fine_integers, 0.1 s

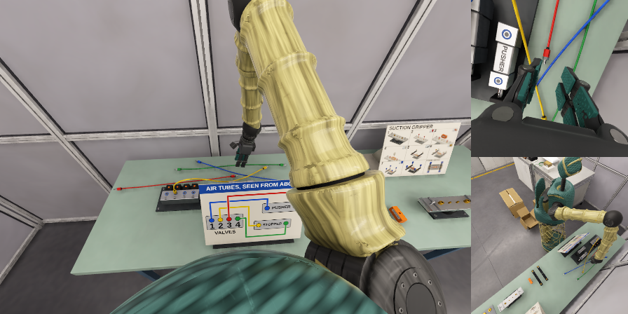R 676 -393 121, 9 20 -98, 90 -43 0, 36. Base. Head -30 46. Camera 120 -42 834, 60 -35 -72, -50 -87 0
67586,-39311,12083,-25446,-16071,-2744,3571,0,0,0,-5252,8028

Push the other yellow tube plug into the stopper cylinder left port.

66125,-44501,11043,-24841,-17907,-1607,3572,-2,1,6,-5248,8028
